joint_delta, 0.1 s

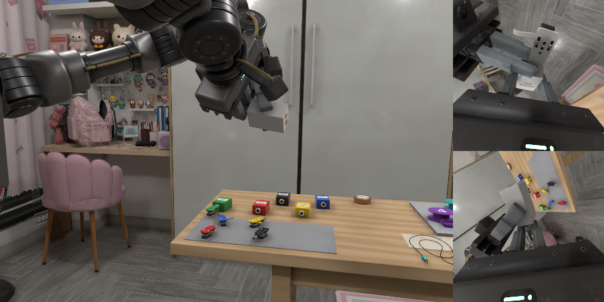R joints 110 1 -105 78 -15 20 33, 558 226 329, 3 87 -49, -32 -46 -83, 15. L joints 116 51 -100 98 -51 27 160, 598 227 318, 29 -64 -71, -1 74 -67, 40. Torso joints 638. Camera 674 -374 348, -23 96 -15, 97 23 0

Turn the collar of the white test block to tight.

R389553535573632376429485 L500502501503501498503460
